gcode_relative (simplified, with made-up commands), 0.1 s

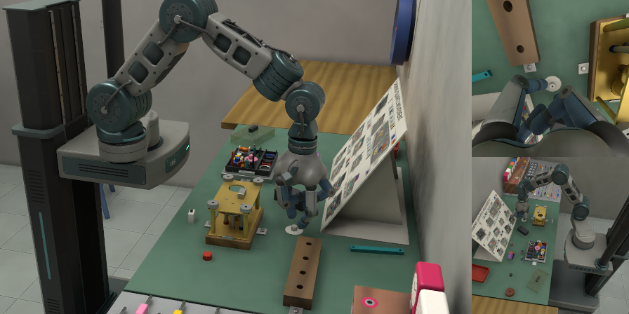R 528 -187 35, 0 0 -100, -61 79 0, 23, tips 0 -20 158, -23 0 98, 0 22 157, -21 0 124. Base. Camera 650 -1205 617, -23 89 -40, 97 26 2

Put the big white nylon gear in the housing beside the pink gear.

G91 G1 X-0.1 Y0.0 Z-3.9 A0.0 B0.0 C0.0 S23.2
